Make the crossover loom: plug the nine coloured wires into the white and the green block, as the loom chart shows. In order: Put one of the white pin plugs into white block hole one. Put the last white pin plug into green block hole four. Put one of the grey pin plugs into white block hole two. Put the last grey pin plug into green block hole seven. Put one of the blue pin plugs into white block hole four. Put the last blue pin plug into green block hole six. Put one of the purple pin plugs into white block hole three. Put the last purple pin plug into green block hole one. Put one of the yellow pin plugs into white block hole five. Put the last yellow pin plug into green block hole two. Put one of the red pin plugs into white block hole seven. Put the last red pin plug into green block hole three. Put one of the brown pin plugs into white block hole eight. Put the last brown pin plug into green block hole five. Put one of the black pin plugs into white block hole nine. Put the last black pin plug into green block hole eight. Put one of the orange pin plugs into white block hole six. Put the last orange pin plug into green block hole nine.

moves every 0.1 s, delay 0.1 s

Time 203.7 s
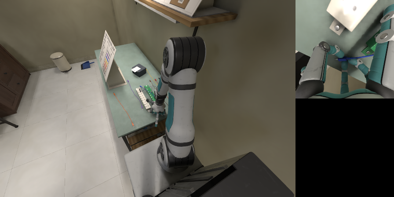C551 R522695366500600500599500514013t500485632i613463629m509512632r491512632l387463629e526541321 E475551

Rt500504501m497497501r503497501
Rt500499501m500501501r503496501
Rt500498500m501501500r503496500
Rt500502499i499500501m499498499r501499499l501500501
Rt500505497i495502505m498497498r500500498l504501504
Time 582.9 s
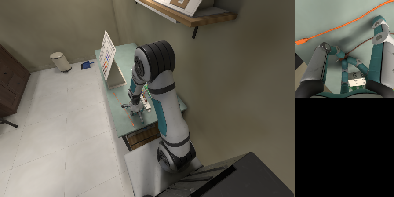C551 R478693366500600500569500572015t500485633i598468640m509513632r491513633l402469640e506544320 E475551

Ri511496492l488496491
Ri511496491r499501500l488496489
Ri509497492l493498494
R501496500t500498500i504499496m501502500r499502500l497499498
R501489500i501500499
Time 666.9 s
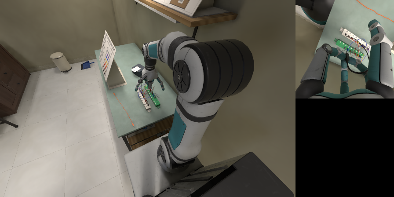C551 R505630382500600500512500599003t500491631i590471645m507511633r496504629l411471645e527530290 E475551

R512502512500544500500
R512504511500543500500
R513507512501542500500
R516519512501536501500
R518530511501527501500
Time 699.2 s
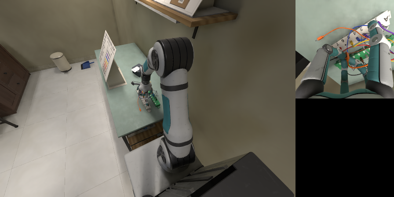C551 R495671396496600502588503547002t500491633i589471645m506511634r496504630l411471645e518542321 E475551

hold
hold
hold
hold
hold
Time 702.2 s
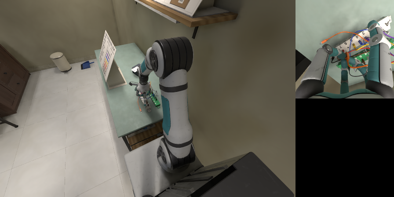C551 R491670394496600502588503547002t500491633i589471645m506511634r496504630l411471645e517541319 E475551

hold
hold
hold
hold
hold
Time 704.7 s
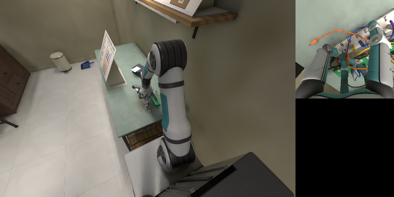C551 R495681396496600502588503547002t500491633i589471645m505511634r496504630l411471645e516546326 E475551

hold
hold
R496497497503500495500
R493496497505500491500
R495498498504500493500t500508494m496490493r502498498
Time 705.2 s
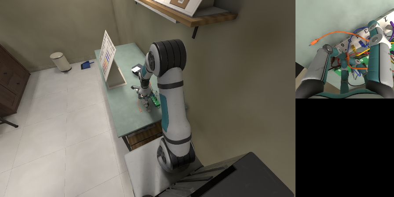C551 R493680396503600505588495547002t500491633i589471645m505512634r496504630l411471645e514545325 E475551

R501502499
R504504499t500507494
R504504499
R503504499
R502504499
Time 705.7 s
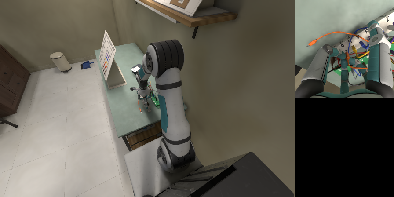C551 R494682396505600507588492547002t500491633i589471645m505512634r496504630l411471645e514546325 E475551

R501505499t500508494
R501506499t500509493r503498498
R501505499m495488492r503497498
Rt500510492m495488491r503497497
hold
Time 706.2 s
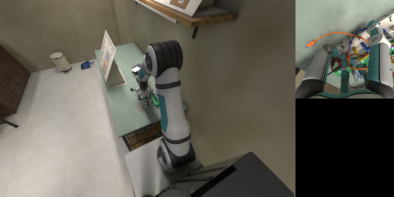C551 R494684396505600507588492547002t500492633i589471645m504512634r496504629l411471645e513547327 E475551

hold
R501503499
R501504499
hold
hold
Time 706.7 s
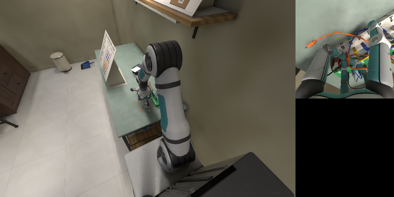C551 R494684396505600506588492547002t500492633i589471645m504512634r496504629l410471645e513547327 E475551

Rt500508493i502499498m496489492r503498498l498499499
Rt500501496i511497494m500494495r499503500l490496495
Rt500494500i518494489m504500498r496508503l482494489
Rt500492501i517495489m505502499r494510504l482494488
Rt500492501i513496489m506503500r494510504
Rt500496500i506498495m505502500r495507503l493498494
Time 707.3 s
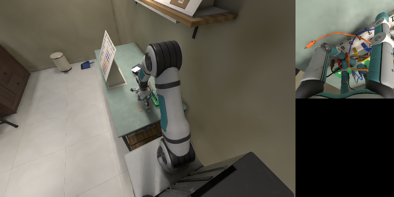C551 R494685396506600506588492547012t500485632i607465634m508513632r492511631l392465634e513547327 E475551

Rt500499500i504499496m502501500r496505502
Rr497504502
R501496501499500501500i504499496r498503502
R500489502497500503500
R500484503496500504500m499500500r500501501
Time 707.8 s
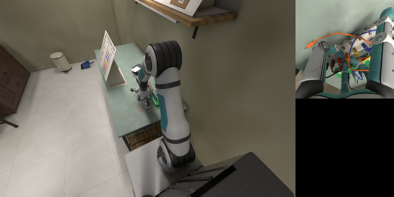C551 R494684396505600505588494547021t500483632i610465632m511514632r488516633l388464630e514547327 E475551

R500484503496500503500r501499500
R500489502497500502500r502497499
R500495501i504498496
Rr501498499
Ri503499497
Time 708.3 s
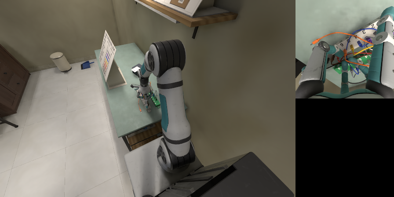C551 R494679397500600500588499547019t500483633i612464630m510514632r490515633l388464630e515546326 E475551

Ri500500499
Rt500503500m499498501r502497500
Rt500505500m498496501r503496500
Rt500505500m497496500r503496500
Rt500505500m497495500r503495500
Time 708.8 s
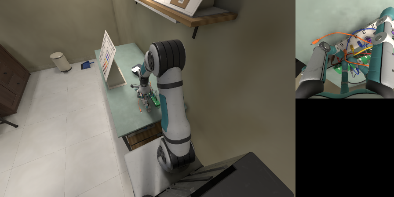C551 R494679397500600500588499547012t500486633i609465633m509512633r492512633l388464630e515546326 E475551

Rt500505500m497495500r503495500
Rt500505500m497496499r503495499
Rt500505500m496495500r505495501
Rt500505500m495495501r505495501
R501499500t500505499m494495500r506495499
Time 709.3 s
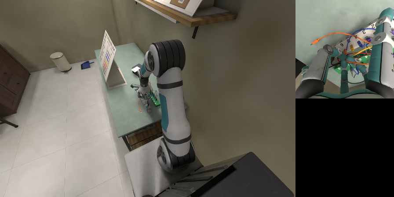C551 R494679397500600500588499547000t500493633i609465633m506507635r494505635l388464630e515546326 E475551

Rt500502498m497497498r503498498
Rt500505496i502499498m495496496r505496496l501500501
Ri501500499l503501503
Ri499500500r505496497l504501504
Rl504501503
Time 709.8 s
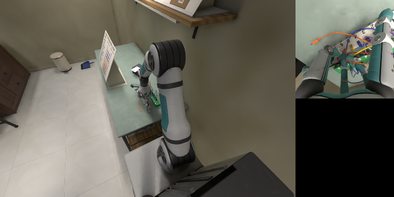C551 R494678397500600500588499547000t500493635i606465635m506506636r495505636l390464632e515546326 E475551

Ri501500499l503501502
Rl503501502
Ri503499498l505502504
R501502499t500509492m493492493r508493493l504501503
R501505499t500515486i502499498m489487487r511487487l504501503
R501507499t500521479i499500501m485483480r515483480l505502504
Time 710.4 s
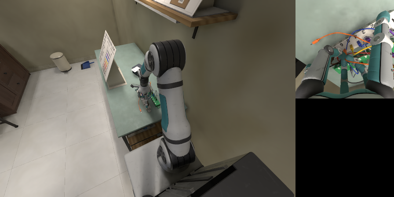C551 R494679397500600500588499547000t500493634i606466636m506505635r495504636l397466637e515546327 E475551

R501508499i496501503l506502504
R501510498i494502504l506502504
R501512498m486484482
R501511499i495502503l504501502
Ri494502504
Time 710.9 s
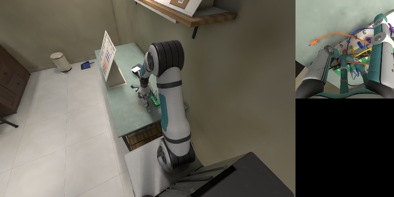C551 R494681398500600501588499547000t500494633i599467640m505504635r495503635l404469642e514547328 E475551

Ri494502504l503501502
Rl503501502
Ri498501501l503501501
Rl501500500
Rl501500500
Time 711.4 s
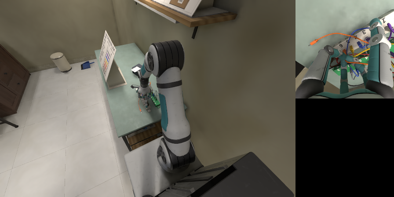C551 R494681398500600501588499547000t500494633i592470644m505504635r494503635l410471645e515547328 E475551

Ri499500500l502501501
hold
R500508498t500516486i501500499m488487486r513487486l499500499
R500505498t500498502i510497494m500503501r501504501l489497494
R500503498t500477511i515495490m515524510r486524510l483495490
R500500498t500467513i515495489m520531512r480532512l485495490
R500498499t500463513i512496491m520530509r480530509l488496491
R501496499t500479504m511515503r488517503l491497492
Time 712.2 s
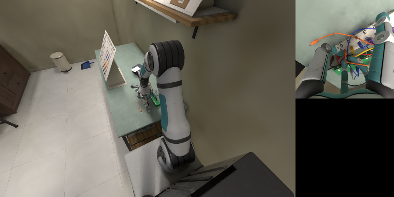C551 R494680397500600500588499547048t500469644i607465634m520527645r481526645l394466635e515547327 E475551

R501495499t500492501i504499497r493510501
R501496499m501501500r496506500l498499498
R501496500t500499500l497499497
R501496500l497499497
R501496499r500501500l499499498
